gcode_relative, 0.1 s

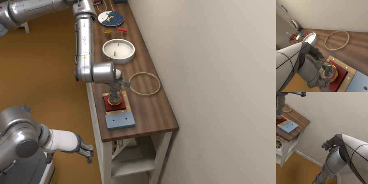R 572 -255 203, 0 0 -100, 94 34 0, 104, tips 9 -10 133, 25 112 135, 7 113 135, -11 113 131. L 637 145 97, 0 0 -100, -4 -100 0, 61, tips 12 -12 134, 26 -90 136, 7 -89 135, -11 -43 71. Camera 793 -674 995, -5 68 -73, 98 16 8

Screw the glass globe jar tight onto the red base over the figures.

T1 G91 G1 X0.0 Y0.1 Z0.0
T2 G91 G1 X0.2 Y-0.5 Z1.2 A0.0 B0.3 C1.2 S60.9
